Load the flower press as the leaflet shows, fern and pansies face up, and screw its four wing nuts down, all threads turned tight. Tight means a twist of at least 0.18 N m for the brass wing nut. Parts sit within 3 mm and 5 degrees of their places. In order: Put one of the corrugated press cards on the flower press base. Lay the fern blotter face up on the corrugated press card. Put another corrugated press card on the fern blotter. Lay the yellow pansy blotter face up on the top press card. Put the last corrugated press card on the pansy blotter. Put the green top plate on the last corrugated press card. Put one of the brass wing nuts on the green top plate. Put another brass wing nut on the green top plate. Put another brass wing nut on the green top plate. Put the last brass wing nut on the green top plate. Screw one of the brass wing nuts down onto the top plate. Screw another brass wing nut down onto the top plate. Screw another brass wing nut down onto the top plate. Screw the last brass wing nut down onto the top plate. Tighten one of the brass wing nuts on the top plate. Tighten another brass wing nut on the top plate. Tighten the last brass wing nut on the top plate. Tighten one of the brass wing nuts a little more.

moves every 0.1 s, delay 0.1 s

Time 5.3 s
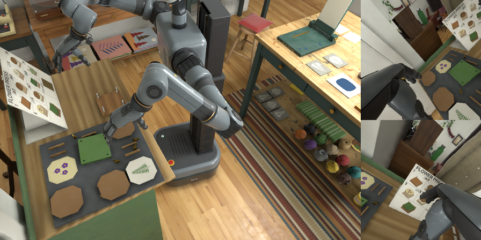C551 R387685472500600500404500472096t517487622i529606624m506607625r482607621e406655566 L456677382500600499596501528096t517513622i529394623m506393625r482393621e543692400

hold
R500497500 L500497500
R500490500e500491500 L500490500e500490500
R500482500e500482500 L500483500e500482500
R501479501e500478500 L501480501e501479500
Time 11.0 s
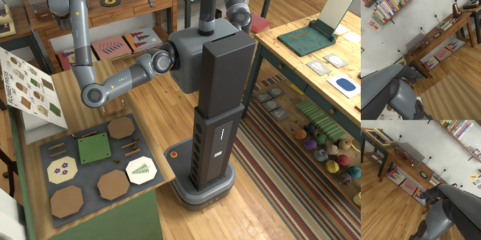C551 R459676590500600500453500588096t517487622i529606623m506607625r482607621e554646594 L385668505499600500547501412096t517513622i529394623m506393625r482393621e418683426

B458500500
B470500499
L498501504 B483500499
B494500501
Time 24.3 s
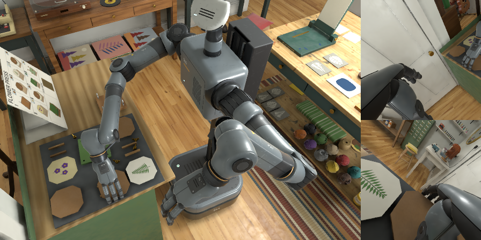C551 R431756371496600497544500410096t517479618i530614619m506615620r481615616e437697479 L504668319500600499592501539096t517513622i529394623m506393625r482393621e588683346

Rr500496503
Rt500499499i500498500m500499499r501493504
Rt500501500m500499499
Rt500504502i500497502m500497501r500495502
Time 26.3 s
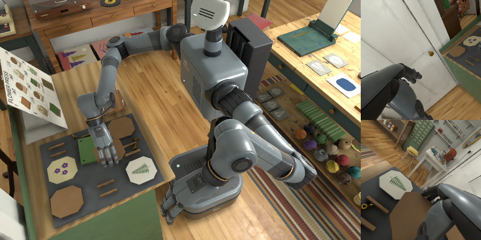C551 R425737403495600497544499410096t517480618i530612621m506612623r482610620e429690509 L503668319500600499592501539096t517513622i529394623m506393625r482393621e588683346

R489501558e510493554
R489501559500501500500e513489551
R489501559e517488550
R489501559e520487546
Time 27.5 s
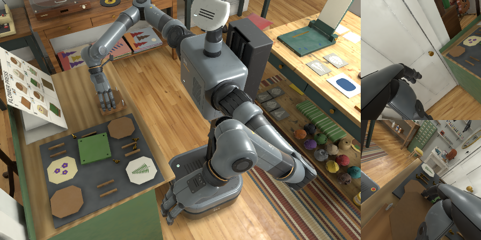C551 R412738477495600497543499410096t517480618i530612621m506612623r482610620e455672564 L504668319500600499592501539096t517513622i529394623m506393625r482393621e588683346

R495510525501501500500
R498513512
R499509504
hold
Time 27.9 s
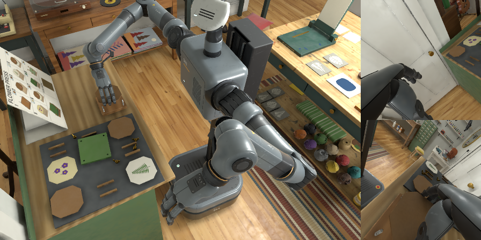C551 R410742486495600497542500409096t517480618i530612621m506612623r482610620e459668567 L504668319500600499592501539096t517513622i529394623m506393625r482393621e588683346

R500500500
hold
R500501500
R501506500
R501512500500501499500
R501516500
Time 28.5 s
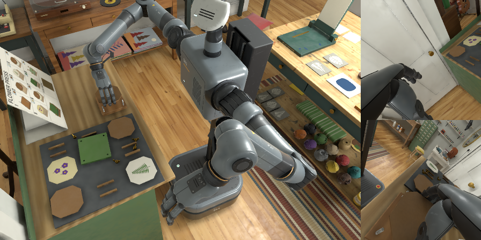C551 R410743486495600498542500409096t517480618i530612621m506612623r482610620e459669567 L504668319500600499592501539096t517513622i529394623m506393625r482393621e588683346

R500518500
R500516500
R500513500
R500510500
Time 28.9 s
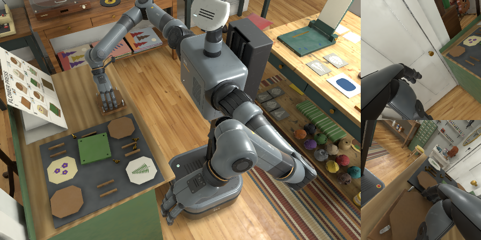C551 R411750486496600498542499409096t517480618i530612621m506612623r482610620e458673566 L504668319500600499592501539096t517513622i529394623m506393625r482393621e588683346

R501508500
hold
hold
hold
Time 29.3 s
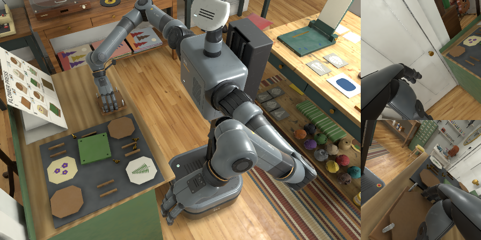C551 R411754486496600498542499409096t517480618i530612621m506612623r482610620e457674566 L504668319500600499592501539096t517513622i529394623m506393625r482393621e588683346

Rt499502500i500499500m500499500r500499500
Rt499500500i500499500m500500501r500500501
Rt500499499i500501499m500501499r500501499
Rt500498499i500502499m500502499r500502499
Rt500497499i500503499m500502498r500503498
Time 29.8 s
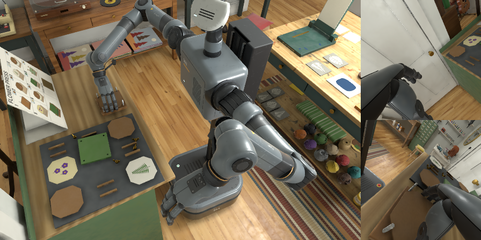C551 R411754486496600498542499409096t517479618i530612620m506613623r482610620e457674566 L504668319500600499592501539096t517513622i529394623m506393625r482393621e588683346

Rt500496499i500503498m500503498r500503498
Rt500494498i501506495m500506495r499508495
Rt500497499i501504496
hold
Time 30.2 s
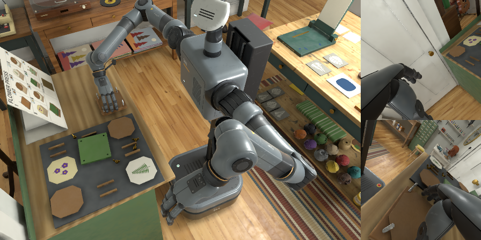C551 R411754486496600498542499409096t517476616i530615619m506615620r481613618e457674566 L504668319500600499592501539096t517513622i529394623m506393625r482393621e588683346

Ri500501500
hold
hold
R500495500i500499500
R500486500e501489500
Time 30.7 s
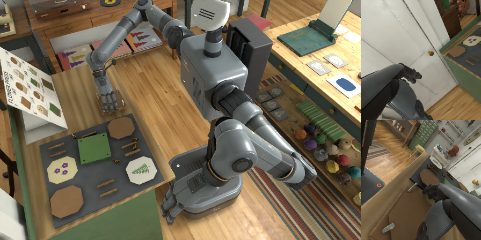C551 R411753486496600498542499409096t517474616i531619616m506620617r481620614e457674566 L504668319500600499592501539096t517513622i529394623m506393625r482393621e588683346

R500473499
R502459497
R508460483
R516475461
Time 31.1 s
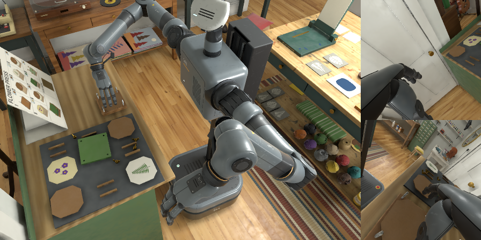C551 R411743486496600498542500409096t517474616i530618616m506620617r481620614e459668567 L503668319500600499592501539096t517513622i529394623m506393625r482393621e588683346

R523490444
R525497438
R525499437e472524476
R526500437499501500500e471522470
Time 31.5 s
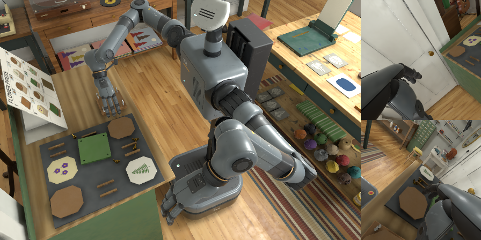C551 R421736462496600498542500409096t517474616i530618616m506620617r481620614e452673562 L503668319500600499592501539096t517513622i529394623m506393625r482393621e588683346

R527500438
R527500438
R526500438
R525500438
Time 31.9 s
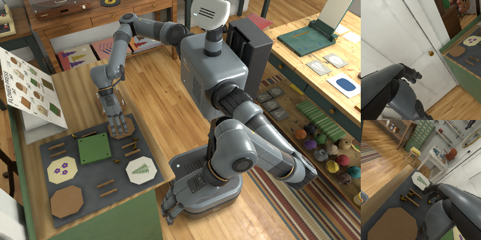C551 R431736438496600498541500409096t517474616i530618615m506620617r481620614e440683546 L504668319500600499592501539096t517513622i529394623m506393625r482393621e588683346

R525500438e480514445
R526500438e484511442
R526501438e489509440
R526501438
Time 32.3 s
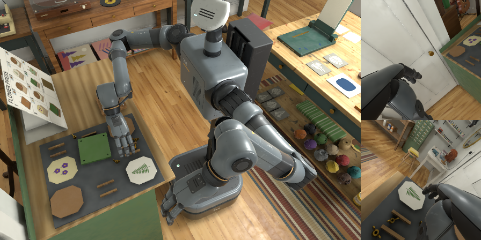C551 R443736408496600498541500409096t517474616i530618615m506620617r481620614e431690522 L504668319500600499592501539096t517513622i529394623m506393625r482393621e588683346

R523505445
R518514456
R511519472
R504520488
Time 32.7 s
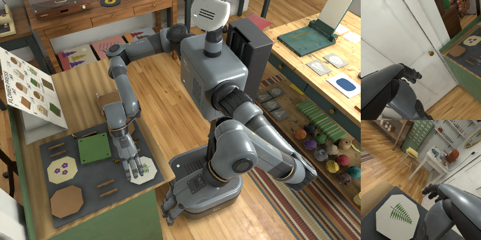C551 R452739386496600498541500409096t517474616i530618615m506620617r481620614e430693499 L504668318500600499592501539096t517513622i529394623m506393625r482393621e588683346

R500516498
R499508501
R499502501499500500500
hold
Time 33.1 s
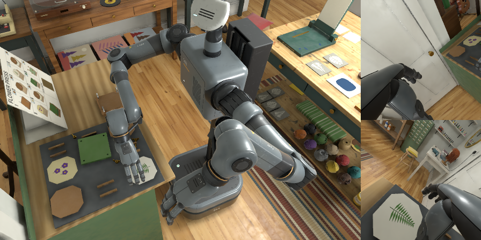C551 R452744385496600497541499409096t517474616i530618615m506620617r481620614e431696496 L503668319500600499592501539096t517513622i529394623m506393625r482393621e588683346

hold
R505507503
R511515506
R513519507
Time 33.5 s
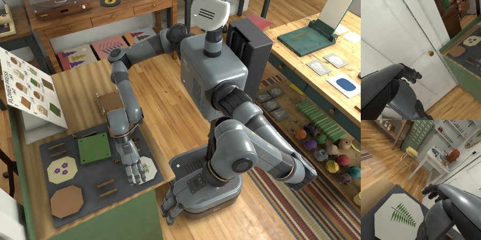C551 R454746386496600497541499409096t517474616i530618615m506620617r481620614e432697496 L504668319500600499592501539096t517513622i529394623m506393625r482393621e588683346

R512518505500501501500
R508516503
R504513502
R501510501
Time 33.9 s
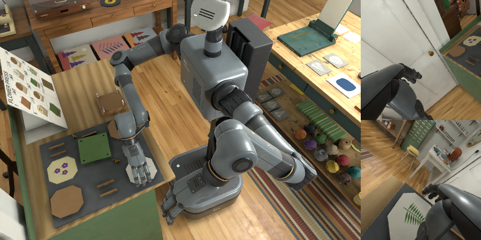C551 R458753388495600497540499408096t517474616i530618615m506620617r481620614e433702498 L504668319500600499592501539096t517513622i529394623m506393625r482393621e588683346

R500507500
R500504500
hold
hold
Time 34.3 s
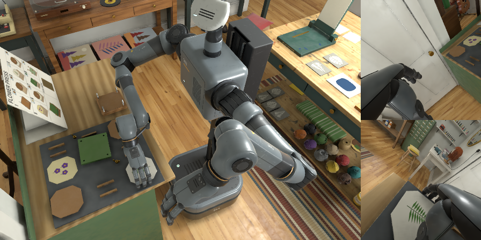C551 R458756388495600497540499408096t517474616i530618615m506620617r481620614e433703498 L504668319500600499592501539096t517513622i529394623m506393625r482393621e588683346

hold
R499499500t500505502i500496503m500495504r501494504
hold
R500499500t500505502i500496503m500495504r501494504
Rt500503501i499495503m500494503r500495502
Rt500503501i499495503
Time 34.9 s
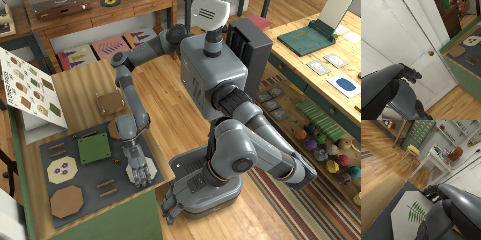C551 R458756388495600497540499408096t517478617i530615618m506616620r481614617e433703498 L504668319500600499592501539096t517513622i529394623m506393625r482393621e588683346

R500498500r500498501
R500494500t500499500i500499500m500499500r500497502
R500487501t500501501r500496502
R500477501t500502501
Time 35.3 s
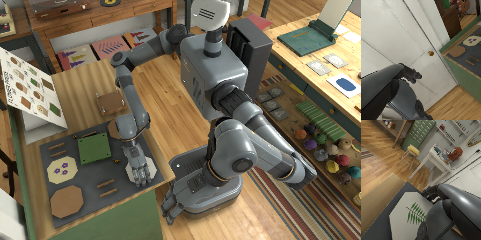C551 R458755388495600497540499408096t517479618i530611620m506612622r482611619e433703498 L504668319500600499592501539096t517513622i529394623m506393625r482393621e588683346

R499469503t500505502i500498502m500497502r500496501e494483502
R494465513r500501500e492480513
R487467527t500504501i500497502e492480527
R480479541
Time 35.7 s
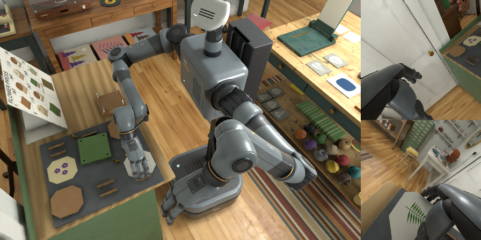C551 R457743390495600497540499408096t517480618i530612621m506612623r482609620e431696500 L504668318500600499592501539096t517513622i529394623m506393625r482393621e588683346

R475492551t500502500i500498500m500497500r500498501
R473500555t500501500
R473501556r500497501
R474501556501499499500t499503501
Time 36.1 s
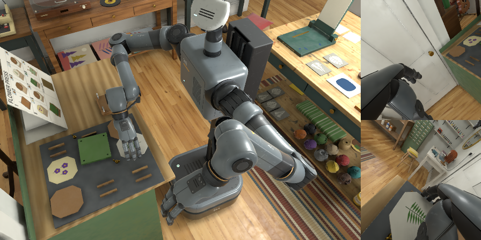C551 R447737410495600496540499408096t517480618i530611621m506612623r482609620e431691521 L503668319500600499592501539096t517513622i529394623m506393625r482393621e588683346

R474501555
R473501555
R473501556e524478546
R473501556e525474540
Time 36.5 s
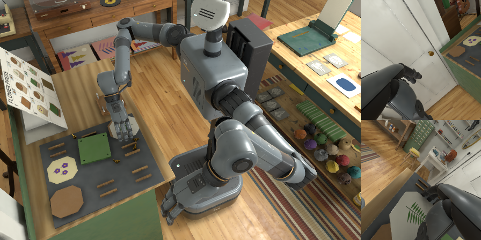C551 R436737433496600496541499409096t517480618i530611620m506612623r482609620e438685544 L504668319500600499592501539096t517513622i529394623m506393625r482393621e588683346

R473501555
R473501555
R472501556500499500500
R472501556
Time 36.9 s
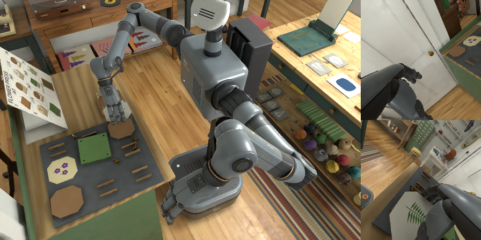C551 R425737457496600497541499409096t517480618i530611620m506612623r482609620e449675559 L504668319500600499592501539096t517513622i529394623m506393625r482393621e588683346

R473501555501500500500
R477503549
R481506540
R488510525
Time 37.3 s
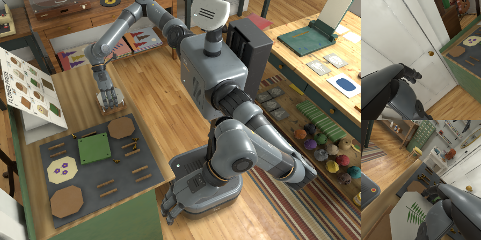C551 R414738479495600496541498409096t517480618i530611620m506612623r482609620e459667566 L504668319500600499592501539096t517513622i529394623m506393625r482393621e588683346

R493512512
R498509504
hold
hold
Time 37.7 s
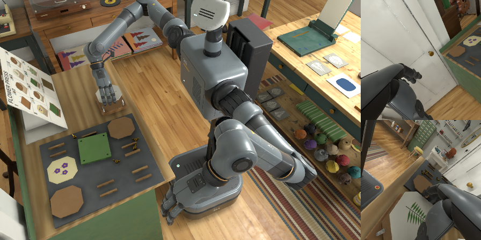C551 R411742487496600497541499409096t517480618i530611620m506612623r482609620e460667567 L503668319500600499592501539096t517513622i529394623m506393625r482393621e588683346

hold
R500506499500499500500
R499513499
R499517499e496506498
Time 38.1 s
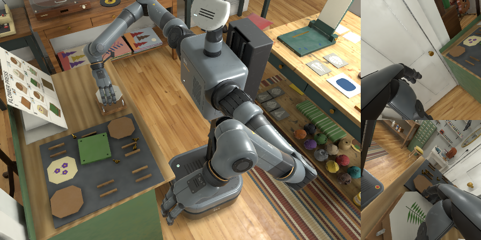C551 R411743486495600497542499409096t517480618i530611620m506612623r482609620e459668567 L504668319500600499592501539096t517513622i529394623m506393625r482393621e588683346

R500517499e495505497
R500515499
R501514500
R501511500
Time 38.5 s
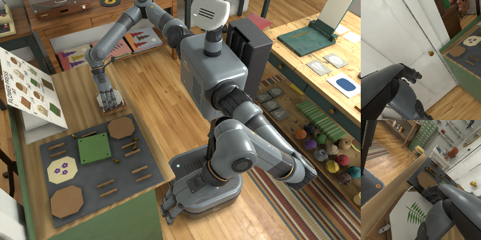C551 R410750486496600497542499409096t517480618i530611620m506612623r482609620e458671566 L503668319500600499592501539096t517513622i529394623m506393625r482393621e588683346

R500507500
R499503501
R500501501
hold
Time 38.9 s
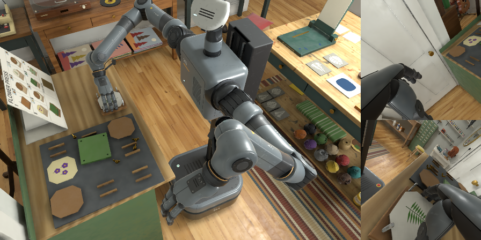C551 R411753486496600497542499409096t517480618i530611620m506612623r482609620e457673566 L504668319500600499592501539096t517513622i529394623m506393625r482393621e588683346

hold
Rr500499500
Rt500501500i500499500m500499500
Rt500499500i500501500m500501500r500501500
Rt500498499i500502499m500501499r500501499
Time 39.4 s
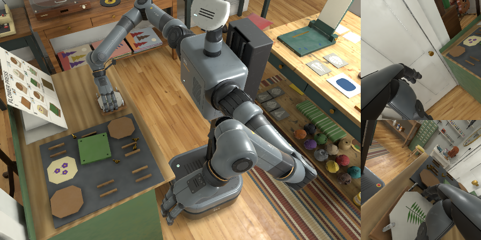C551 R411753486496600497542499409096t517480618i530612620m506612622r482609620e457673566 L504668319500600499592501539096t517513622i529394623m506393625r482393621e588683346

Rt500498499i500502499m500502499r500502499
Rt500497499i500503498m500503498r500503498
Rt500494498i501505496m500507495r499507496
Rt500496499r499508494
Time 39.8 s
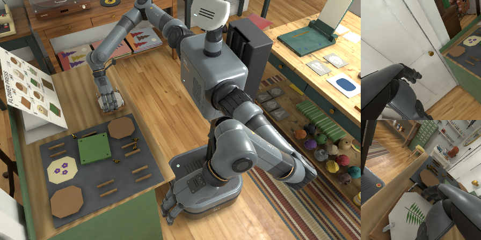C551 R411753486496600497542499409096t517478617i530614619m506614621r482611619e457673566 L504668319500600499592501539096t517513622i529394623m506393625r482393621e588683346

Rr499507495
Ri500502499
hold
hold
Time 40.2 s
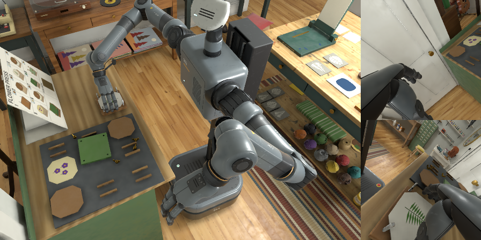C551 R411753486496600497542499409096t517474616i531619616m506620617r481620613e457673566 L504668319500600499592501539096t517513622i529394623m506393625r482393621e588683346

R500499500
R500492500
R500482499
R500468499
R502460495
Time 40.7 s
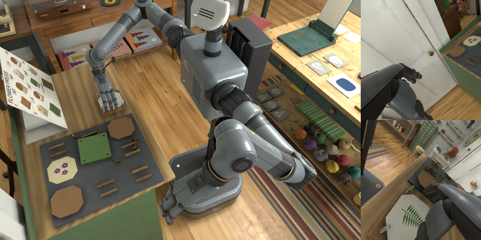C551 R411748486496600497542499409096t517474616i531619616m506620617r481620613e458671566 L503668319500600499592501539096t517513622i529394623m506393625r482393621e588683346

R507467477500501500500
R513480456500502500500
R516491444500503499500
R517497440500504500500e474519479
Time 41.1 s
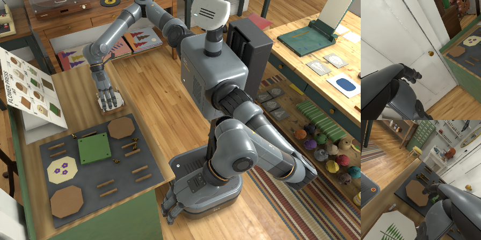C551 R414736474495600497540499408096t517474616i531619616m506620617r481620613e457669565 L504668319500600499592501539096t517513622i529394623m506393625r482393621e588683346

R518500439500503500500
R518500442499503500500
R515507453499503500500
R510516467
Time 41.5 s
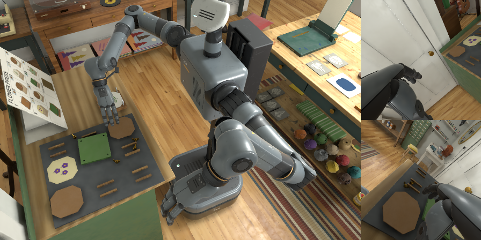C551 R421736451496600498536500407096t517474616i531619616m506620617r481620613e445678555 L503668319500600499592501539096t517513622i529394623m506393625r482393621e587683346

R505520484499501500500
R501517495
R500510500
R500504501
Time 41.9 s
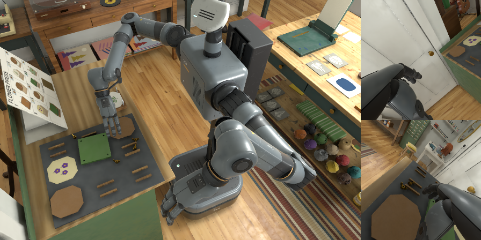C551 R423743442496600497534499406096t517474616i531619616m506620617r481620613e441684549 L503668319500600499592501539096t517513622i529394623m506393625r482393621e587683346

hold
hold
R506507502
R512514505
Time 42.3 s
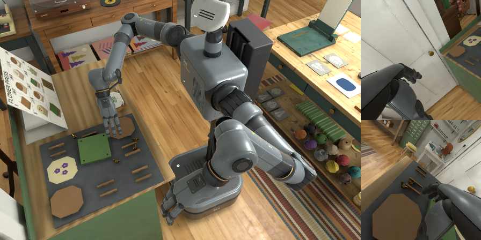C551 R424744442496600497534499406096t517474616i531619616m506620617r481620613e441685549 L504668319500600499592501539096t517513622i529394623m506393625r482393621e587683346

R513518506
R512519505
R508517503
R504514502
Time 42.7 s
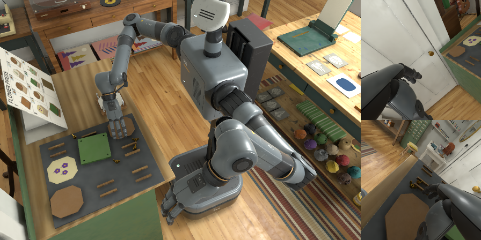C551 R429752444496600497534499406096t517474616i531619616m506620617r481620613e443687551 L504668319500600499592501539096t517513622i529394623m506393625r482393621e587683346

R501510501
R500507500
R500504500
hold
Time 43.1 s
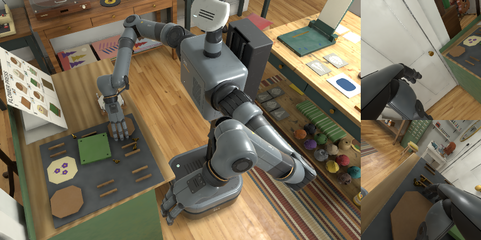C551 R429756445496600497534499406096t517474616i531619616m506620617r481620613e444689551 L504668319500600499592501539096t517513622i529394623m506393625r482393621e587683346

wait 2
Rt500504501i499495504m500495504r500495503
Rt500509504
R500499500t500508503i499493504m500494503r500496503
Rt500503501i499494503m500494503r500496503
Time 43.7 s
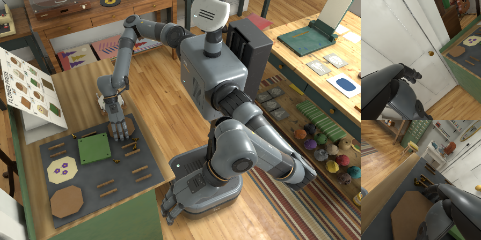C551 R429756445496600497534499406096t517477617i530616618m506617620r481616615e444689551 L504668319500600499592501539096t517513622i529394623m506393625r482393621e587683346

Rt500496498i500497502m500498501r500496503
Rt500498499i500496501m500499500r501492504
Ri500497501m500501499
Rt500503501i500495502m500498501r501494502
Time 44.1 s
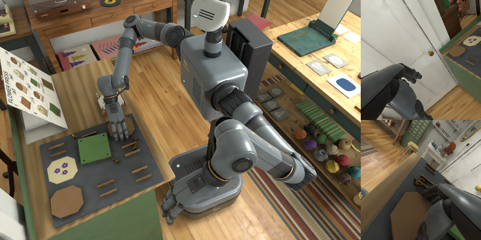C551 R429756445496600497534499406096t517477617i530612621m506613621r482611619e444689551 L504668319500600499592501539096t517513622i529394623m506393625r482393621e587683346

Ri500497501r500501500
Rm500498501
R500497500r500501500
R500491500r500499500
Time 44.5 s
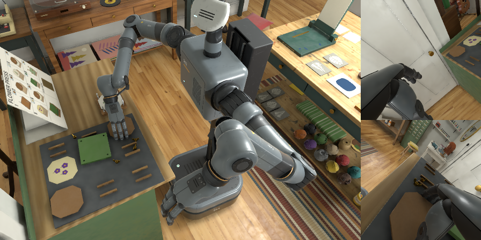C551 R429756445496600497534499406096t517478617i530610621m506612622r482609620e444689551 L504668319500600499592501539096t517513622i529394623m506393625r482393621e587683346

R500481500e499486501
R500472500e500484503
R497467508e504480508
R491466522500499500500
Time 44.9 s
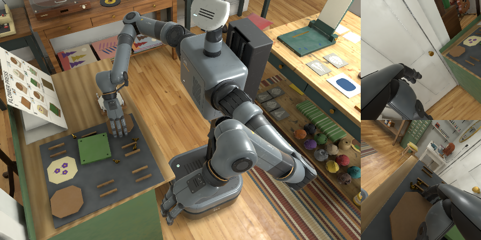C551 R429748445495600497534499406096t517479617i530610621m506612622r482609620e444684552 L503668319500600499592501539096t517513622i529394623m506393625r482393621e588683346

R483473537500498500500
R478487549500497500500
R475497556501497500500
R474501558501497500500
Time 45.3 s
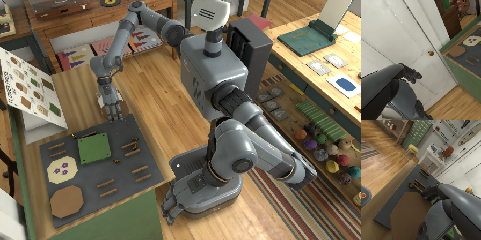C551 R424738456495600497536499407096t517479617i530610621m506612622r482609620e451674560 L504668319500600499592501539096t517513622i529394623m506393625r482393621e588683346

R476502554500497499500
R479504547500497499500
R484508535501498500500
R491513520
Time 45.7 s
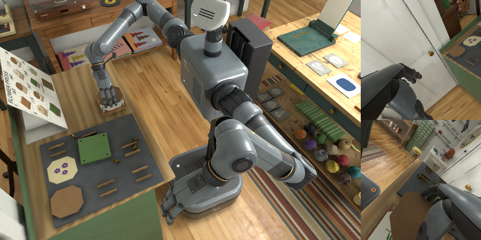C551 R413738481496600496541498409096t517479617i530610621m506612622r482609620e459667566 L504668319500600499592501539096t517513622i529394623m506393625r482393621e588683346

R496512508
hold
hold
hold
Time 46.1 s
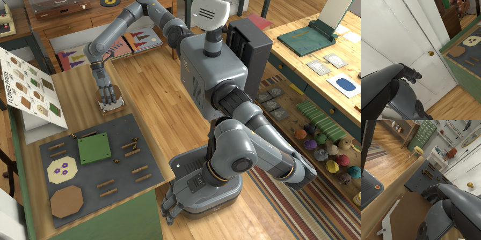C551 R411742487496600497542499409096t517479617i530610621m506612622r482609620e460667567 L503668319500600499592501539096t517513622i529394623m506393625r482393621e588683346

hold
R500506499t499501500r500501500
R501513498
R501517499e495504497
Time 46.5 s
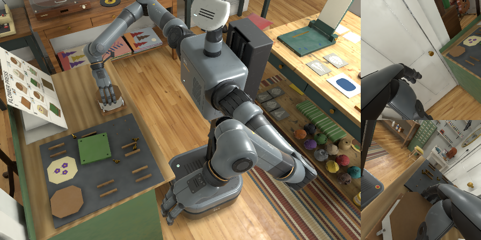C551 R411743486495600497542499409096t517479617i530610621m506612622r482609620e459668567 L504668319500600499592501539096t517513622i529394623m506393625r482393621e588683346

R500517500e495504497
R500515500t500501501r500499500e496507498
R500513500
R500510500
